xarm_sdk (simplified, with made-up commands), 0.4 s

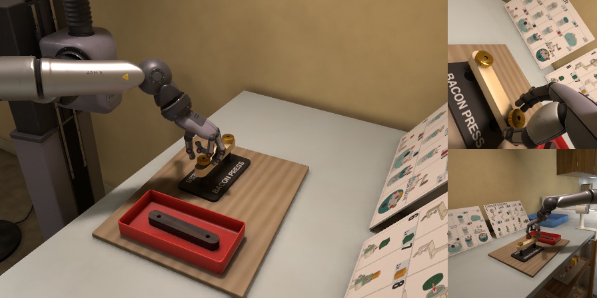R 472 -252 94, -2 0 -100, 100 5 -2, 35, tips 12 16 105, 20 63 105, 5 63 106, -8 34 55. Base. Camera 682 -906 559, -20 81 -54, 97 26 3
arm.set_servo_cartesian([472.4, -252.0, 94.2, -179.1, -0.2, 92.9])
arm.set_gripper_position(368)
arm.move_thumb(12.1, 15.5, 104.6)
arm.move_index(19.9, 62.6, 105.3)
arm.move_middle(5.4, 63.4, 105.8)
arm.move_ring(-8.3, 33.7, 55.2)
base.move(0.0, 0.0, 0.0)

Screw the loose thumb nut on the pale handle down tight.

arm.set_servo_cartesian([471.5, -256.7, 94.1, -179.6, 0.1, 151.7])
arm.move_thumb(12.3, 15.7, 104.6)
arm.move_index(19.8, 62.0, 105.4)
arm.move_middle(5.4, 63.1, 105.8)
arm.move_ring(-8.3, 33.7, 55.3)
base.move(0.0, 0.1, 0.0)
